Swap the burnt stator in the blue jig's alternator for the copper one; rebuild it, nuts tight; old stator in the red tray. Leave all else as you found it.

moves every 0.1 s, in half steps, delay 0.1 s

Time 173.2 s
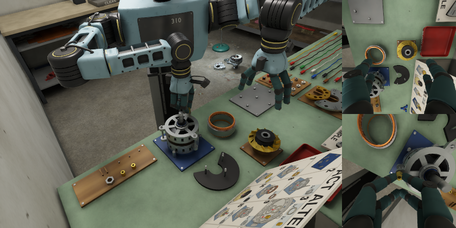C541 R500622396500600500473500404006t519490630i519512631m481506628r481496627e425568382 L558598377500600500559500419110t519563631i519437631m481437631r481563632e606547437

R498498497500492500500
hold
hold
hold
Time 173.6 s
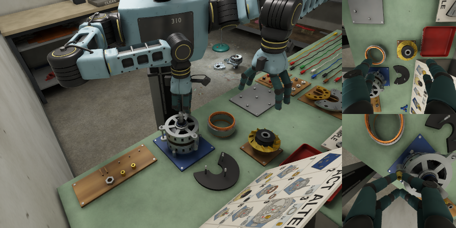C541 R500622396499600500480500402006t519490630i519512631m481506628r481496628e425568382 L558598377500600500559500419110t519563631i519437631m481437631r481563632e606547437

R497498500499506498500t500521489i500467479m500475483r500525483
R498498501499510498500t500507497i500488495m500491495r500509495
R498498501499512498500t500499500i500501500m500501500r500499500
R500498503500520500500t500497500i500503500m500503500r500497500
R503498508500558500500t500496500i500505500m500504500r500495500
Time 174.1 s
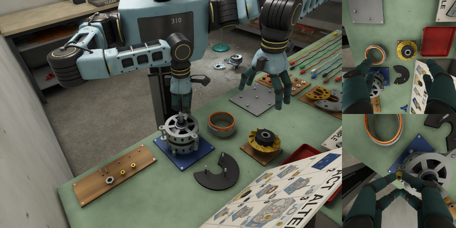C541 R500622396500600500476500403010t519487631i519513631m481508628r481495628e425568382 L558598377500600500559500419110t519563631i519437631m481437631r481563632e606547437

R507498515500602500500t500492500i500509500m500509502r500489502
R512498519500636500500t500492500i500506500m500510502r500488502
R516500521500652500500t500496500m500509502r500490502e519494498
R519500515500658500500e523490500
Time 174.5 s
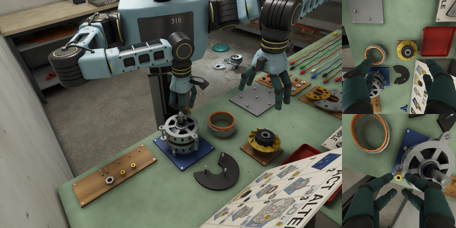C541 R501622398500600500430500429025t519479631i519520631m481516630r481484630e427567382 L558598377500600500559500419110t519563631i519437631m481437631r481563632e606546437

R521500511500660500500r500496501e524492499 Le499500498
R522500506500660500500
R523498500500660500500
R521500494500660500500
